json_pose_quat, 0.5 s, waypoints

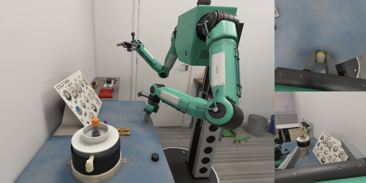R 515 -223 432, 44 89 -8, 88 -42 21, 110. L 361 141 18, 26 -13 -96, -45 -89 -1, 24. Base. Camera 466 941 471, -5 -95 -32, -100 4 4
{"right": {"position": [0.515, -0.223, 0.432], "rotation": [0.295, -0.581, -0.451, -0.610], "gripper": 0.110}, "left": {"position": [0.361, 0.141, 0.018], "rotation": [0.031, 0.962, -0.231, 0.142], "gripper": 0.024}, "base": [0.000, 0.000, 0.000]}

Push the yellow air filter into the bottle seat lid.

{"left": {"position": [0.365, 0.145, 0.052], "rotation": [0.027, 0.963, -0.225, 0.144], "gripper": 0.000}}
